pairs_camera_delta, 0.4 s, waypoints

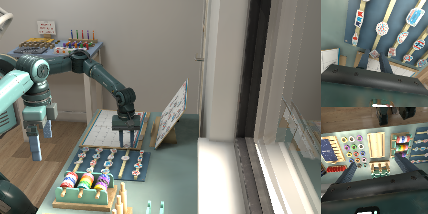R -311 98 996, -2 91 41, -5 -41 91, 110. L -137 150 1539, -1 91 41, -100 1 -5, 29. Base. Camera 795, 2 -91 -41

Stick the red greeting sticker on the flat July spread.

R: position x=+0 y=+0 z=+0 | L: position x=-13 y=-16 z=+58 rotation rx=+0.0 ry=-0.1 rz=-0.1 grip=-3 | base forward=+0 left=+0 turn_left=+0.0
